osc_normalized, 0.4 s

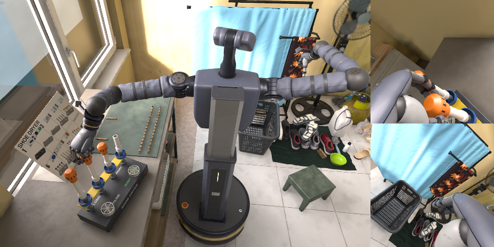R 411 -460 299, 0 0 -100, 100 0 0, 96, tips 15 -12 123, 21 106 124, 4 106 125, -13 107 122, -28 104 102. L -366 546 335, 0 -1 -100, 85 -52 0, 34, tips 16 -23 124, 24 -72 125, 6 -72 125, -10 -43 56, -22 -42 51. Base. Camera -941 73 1113, 71 9 -70, 11 -99 -1

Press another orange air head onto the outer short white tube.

[0.000, 0.000, 0.000, 0.000, 0.000, 0.000, -1.00, 0.000, 0.000, 0.000, 0.000, 0.000, 0.000, 0.000, 0.000, 0.000, 0.000, 0.000, 0.000, 0.000, 0.000, 0.000, 0.130, -0.016, 0.273, -0.009, 0.022, -0.013, 0.60, 0.000, 0.000, 0.000, 0.000, 0.000, 0.000, 0.000, 0.000, 0.000, 0.000, 0.000, 0.000, 0.000, 0.000, 0.000, 0.000, 0.000, 0.000]
